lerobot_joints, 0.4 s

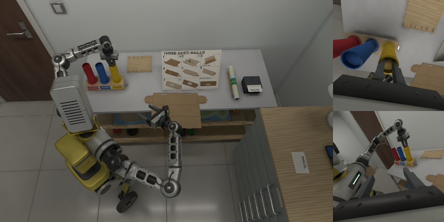R joints 111 75 -96 118 -10 56 -55, 338 -123 373, -9 97 -21, 97 4 -23, 80. L joints 121 57 -113 83 106 -96 66, 476 363 244, 0 0 -100, 67 -74 0, 21. Torso joints 337. Base. Camera -42 -656 1508, 35 34 -87, 69 -72 0
{"right_j1.pos": 110.9, "right_j2.pos": 75.4, "right_j3.pos": -96.0, "right_j4.pos": 118.0, "right_j5.pos": -10.4, "right_j6.pos": 56.4, "right_j7.pos": -55.2, "right_grip.pos": 73, "left_j1.pos": 121.3, "left_j2.pos": 56.7, "left_j3.pos": -113.0, "left_j4.pos": 82.9, "left_j5.pos": 106.1, "left_j6.pos": -95.8, "left_j7.pos": 65.8, "left_grip.pos": 19, "t1.pos": 337.2, "forward.pos": 0.0, "left.pos": 0.0, "turn_left.pos": 0.0}

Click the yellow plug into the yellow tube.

{"right_j1.pos": 110.9, "right_j2.pos": 75.1, "right_j3.pos": -96.0, "right_j4.pos": 117.8, "right_j5.pos": -10.4, "right_j6.pos": 56.3, "right_j7.pos": -55.2, "right_grip.pos": 73, "left_j1.pos": 120.2, "left_j2.pos": 57.0, "left_j3.pos": -113.2, "left_j4.pos": 83.4, "left_j5.pos": 105.7, "left_j6.pos": -94.6, "left_j7.pos": 65.9, "left_grip.pos": 22, "t1.pos": 336.9, "forward.pos": -0.1, "left.pos": -0.1, "turn_left.pos": 0.0}
